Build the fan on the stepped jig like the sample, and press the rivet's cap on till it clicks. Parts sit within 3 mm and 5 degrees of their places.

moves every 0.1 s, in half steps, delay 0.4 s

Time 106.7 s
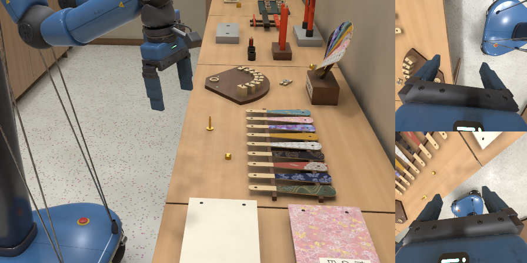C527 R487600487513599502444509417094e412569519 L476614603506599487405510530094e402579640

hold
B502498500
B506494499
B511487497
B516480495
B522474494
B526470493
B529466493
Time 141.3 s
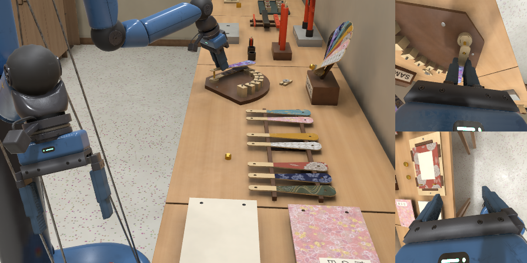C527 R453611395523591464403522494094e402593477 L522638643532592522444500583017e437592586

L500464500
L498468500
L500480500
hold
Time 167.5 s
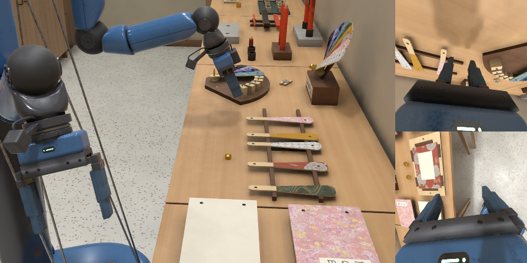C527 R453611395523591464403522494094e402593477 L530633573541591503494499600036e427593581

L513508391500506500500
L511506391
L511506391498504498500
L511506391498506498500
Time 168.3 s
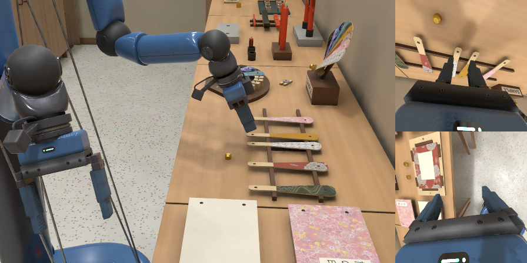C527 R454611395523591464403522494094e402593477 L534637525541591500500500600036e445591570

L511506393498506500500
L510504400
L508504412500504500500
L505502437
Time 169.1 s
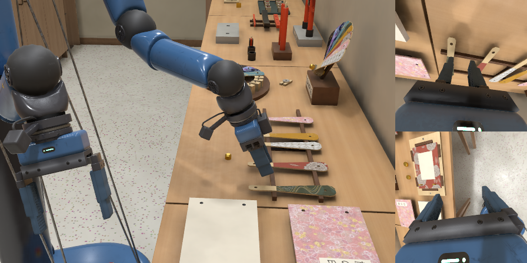C527 R454611395523591464403522494094e402593477 L539640479541591498506499600036e463576540

hold
hold
hold
hold
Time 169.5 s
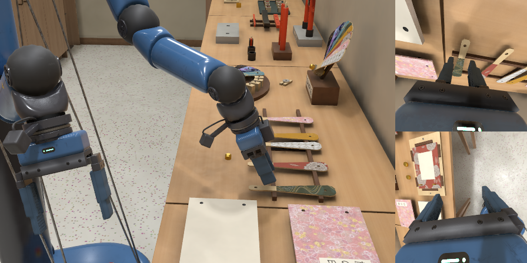C527 R454611395523591464403522494094e402593477 L539640473542591497507500600036e465573536

hold
L506516501
L510532501500500502500
L508534501
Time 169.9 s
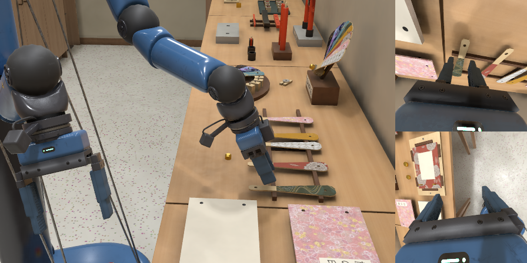C527 R454611395523591464403522494094e402593477 L539640473542591497508500600036e465573537

L504528499
L502516500
hold
L498500500
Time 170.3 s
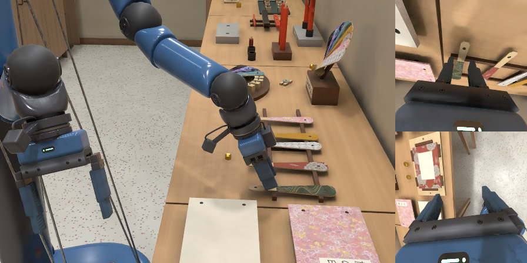C527 R453611395523591464403522494094e402593477 L540644473541591497507500600036e466571535

hold
hold
hold
L500498500500500500464
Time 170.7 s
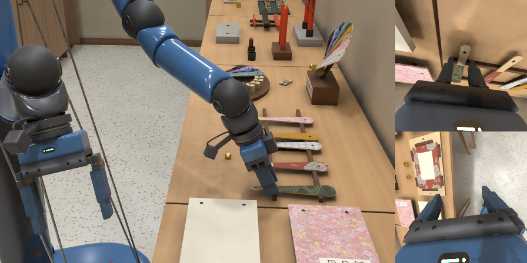C527 R454611395523591464403522494094e402593477 L541647473541591497507500600036e468569534

hold
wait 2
L500500500
hold
L500490500
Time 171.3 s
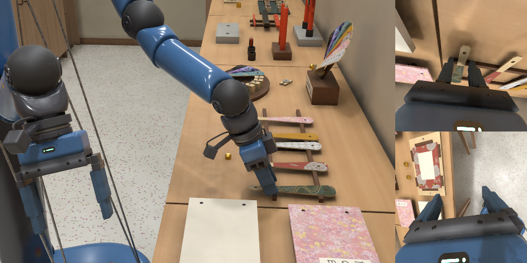C527 R454611395523591464403522494094e402593477 L541647473541591497507500600036e468570534

L500472500
L499446506
L499420518
L496426543
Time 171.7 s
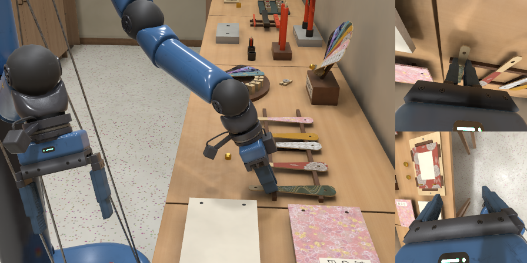C527 R453611395523591464403522494094e402593477 L541647473541591497507500600017e468569534

L492450574
L490476596
L489492605
L489502607
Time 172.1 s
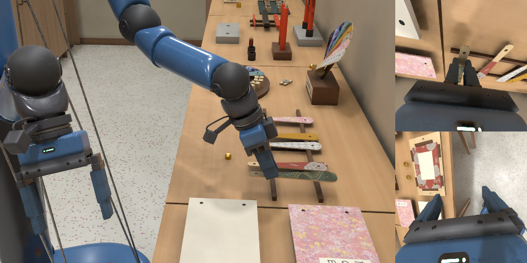C527 R454611395523591465403522494094e402593477 L541636475541591496508500600017e465574538

L489504607
L489502605
L488500603
L488500603
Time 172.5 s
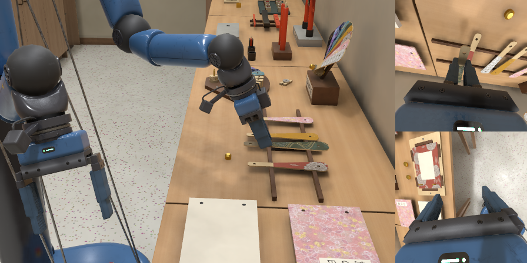C527 R453611395523591465403522494094e402593477 L539629491541591496508501600017e458583552

L489502605
L489502605
L488500603
L488500603
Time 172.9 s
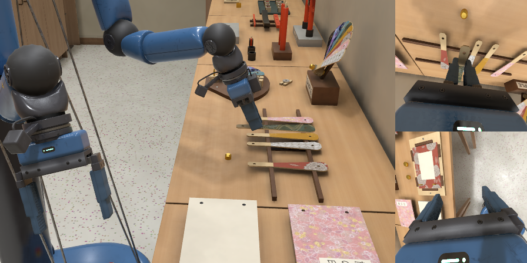C527 R453611395523591465403522494094e402593477 L536629517541591496508501600017e449589566

L488500603
L488502603
L490502602
L488500603
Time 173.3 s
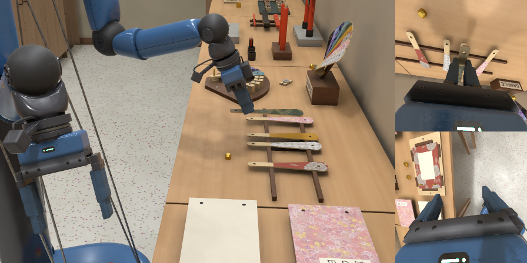C527 R454611395523591464403522494094e402593477 L534630537541591496508501600017e439592576

L488500603
L489500605
L489500605
L488500603
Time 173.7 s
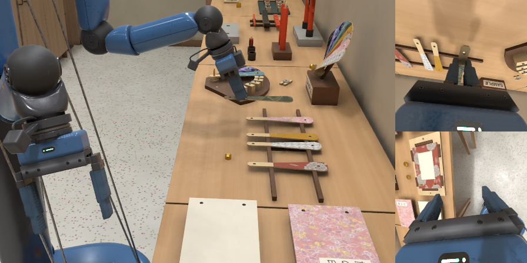C527 R453611395523591464403522494094e402593477 L531630563541591496508501600017e430593580

L488500603
L490502602
L491502604
L489500605
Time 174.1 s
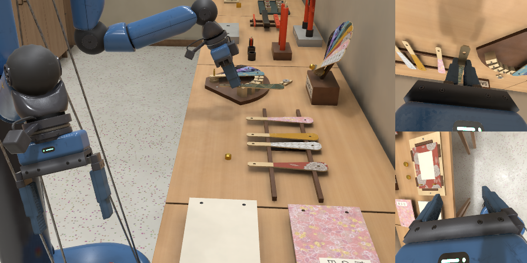C527 R453611395523591464403522494094e402593477 L529630586541591496508501600017e426593580

L488500603
L490500598
L489500591
L492500572
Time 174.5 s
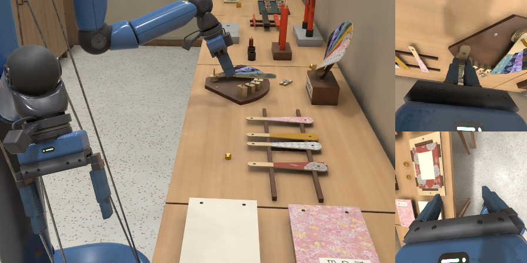C527 R453611395523591464403522494094e402593477 L527630606541591496508501600017e430593581

L495500547
L497498525
hold
hold
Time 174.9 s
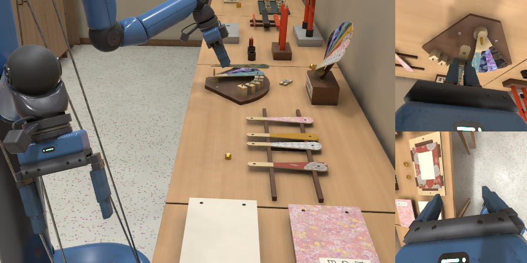C527 R453611395523591464403522494094e402593477 L524630630541591496508501600017e436592586

hold
hold
hold
hold
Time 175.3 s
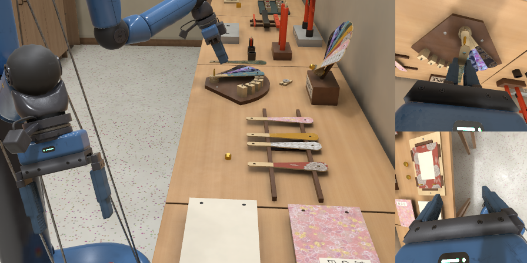C527 R454611395523591464403522494094e402593477 L523630637541591497508500600017e439592589

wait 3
L500514500500502500500
L500526500
L500528500
L500526500
L500522500
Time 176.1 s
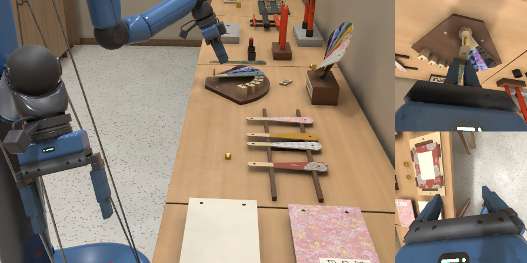C527 R453611395523591464403522494094e402593477 L523630637541591497507500600017e439592589

L500514500
L500506500
hold
hold
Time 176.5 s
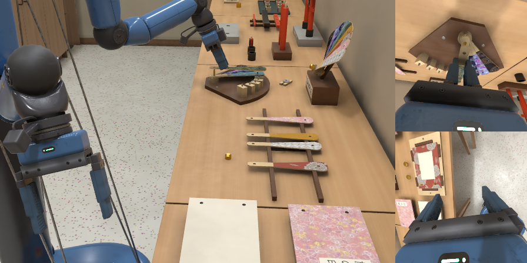C527 R454611395523591464403522494094e402593477 L523636637541591496508500600017e438592588

hold
L500508500
L500514500
L500514500
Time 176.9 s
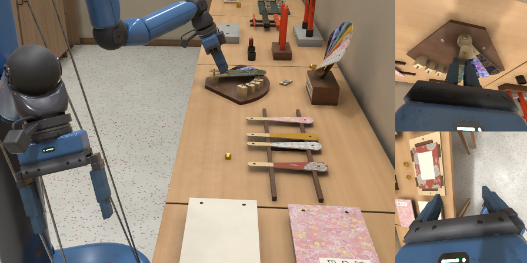C527 R453611395523591464403522494094e402593477 L523638637541591496508500600017e438592588

L500512500
hold
hold
hold
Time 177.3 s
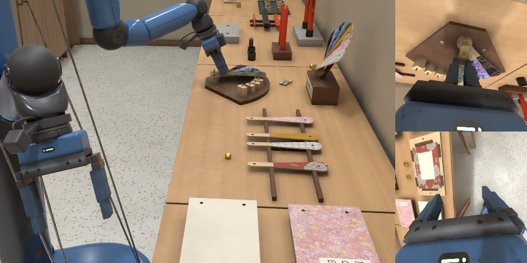C527 R453611395523591464403522494094e402593477 L523640637541591496508500600017e438592588

L500500500500500500519
hold
hold
hold
hold
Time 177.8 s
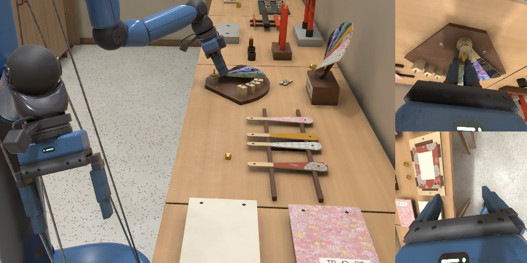C527 R453611395523591464403522494094e402593477 L523642637541591496508500600017e438592588

hold
L500488500
L500470500
L502456484
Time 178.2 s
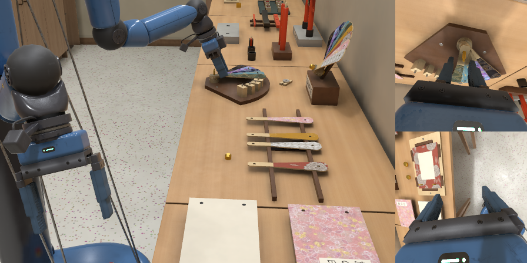C527 R453611395523591464403522494094e402593477 L523642637541591496508500600036e438592588

L508450456
L516460429
L521482408
L520500398
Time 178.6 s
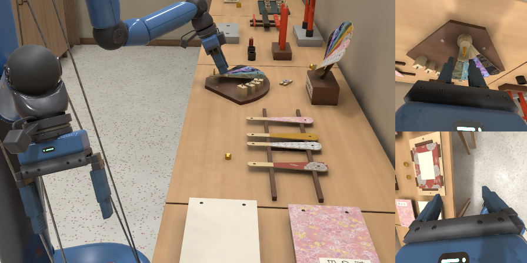C527 R454611395523591464403522494094e402593477 L523637637541591497508500600036e438592588

L521506396
L521506396
L522504398498500502500
L524504398
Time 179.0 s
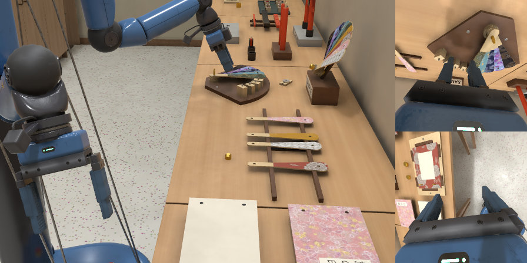C527 R453611395523591464403522494094e402593477 L526631623541591497508500600036e435592584

L524506398
L521510396
L521512396
L522514398
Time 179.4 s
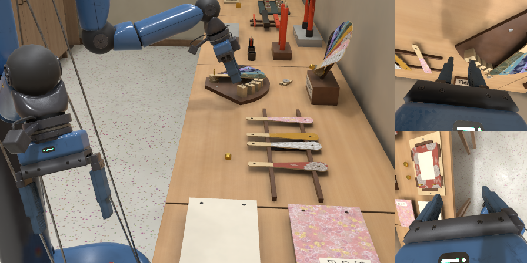C527 R453611395523591464403522494094e402593477 L531632600540592497508500600036e431593581

L522516400
L522514398
L522514398500500502500
L520514402
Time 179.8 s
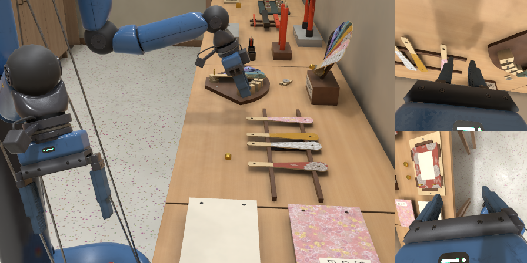C527 R453611395523591464403522494094e402593477 L536634577540592497508500600036e433592580

L519512410
L514510429
L509506452498502500500
L505502475
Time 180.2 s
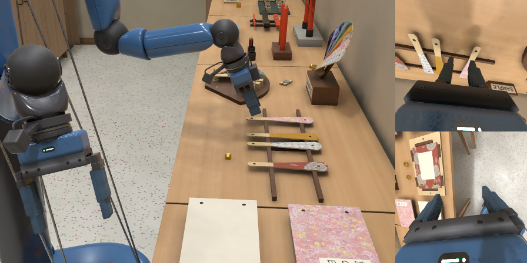C527 R453611395523591464403522494094e402593477 L541638551539592498508499600036e441592577

hold
L500500500
hold
hold
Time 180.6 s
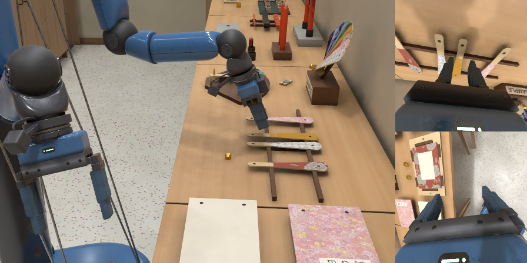C527 R454611395523591464403522494094e402593477 L544640538539592497508500600036e448590572

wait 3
L504516499
L508532501500498500500
L508534501
L504528499
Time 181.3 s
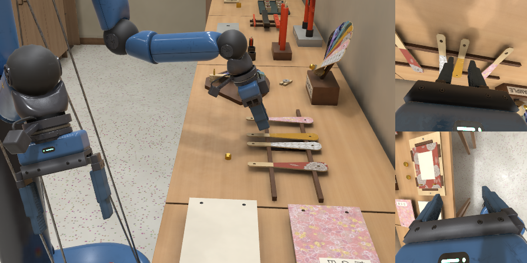C527 R454611395523591464403522494094e402593477 L544640537539592497508500600036e448590572

L502516500
hold
hold
hold
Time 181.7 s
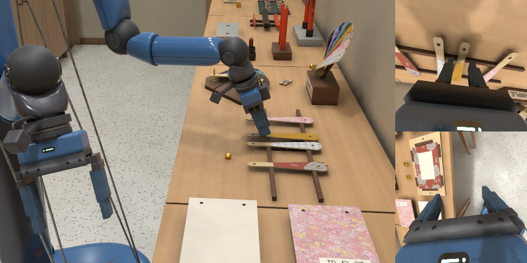C527 R453611395523591464403522494094e402593477 L545646537539592497508500600036e450590571

L498498500500500500464
hold
L500500500
hold
hold
